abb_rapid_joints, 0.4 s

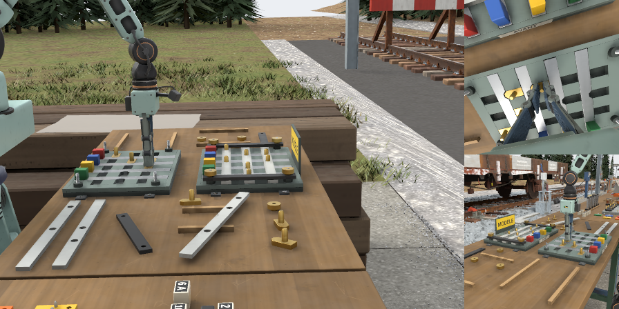R joints -61 42 -22 115 31 29 18, 349 298 46, 0 0 -100, -2 -100 0, 11. Torso joints 438. Base. Camera 544 -1312 439, 2 97 -24, 100 -2 -2
MoveAbsJ [-61.0,42.1,-21.6,114.8,30.7,28.9,18.0], vmax, fine, tool0;
g_MoveTo 10.7;
Set_torso [438.2];
Set_base [0.0,0.0,0.0];

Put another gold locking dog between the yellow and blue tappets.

MoveAbsJ [-61.2,41.6,-21.7,115.3,30.7,28.5,18.0], vmax, fine, tool0;
g_MoveTo 24.7;
Set_base [0.0,0.2,0.0];
